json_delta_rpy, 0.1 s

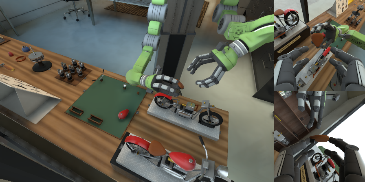R 602 -160 274, 61 71 34, 23 -58 78, 45, tips 18 -30 147, 18 32 147, -18 21 145, -18 -22 145. L 571 -81 314, 11 -69 -72, -97 -24 9, 57, tips 18 37 146, 18 -37 147, -18 -37 146, -18 37 147. Base. Camera 989 -327 689, -66 1 -75, -1 100 2

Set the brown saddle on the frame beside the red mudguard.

{"right": {"position": {"x": -0.4, "y": 0.4, "z": 0.0}, "grip": 0.24, "thumb": {"thumb_x": 0.0, "thumb_y": 3.7, "thumb_z": -0.9}, "index": {"index_x": 0.0, "index_y": -4.8, "index_z": -2.1}, "middle": {"middle_x": 0.0, "middle_y": -4.6, "middle_z": -1.8}, "ring": {"ring_x": 0.0, "ring_y": 3.6, "ring_z": -1.8}}, "left": {"position": {"x": 1.2, "y": -7.4, "z": -4.2}, "rotation": {"roll": -0.3, "pitch": 0.0, "yaw": 0.2}}}
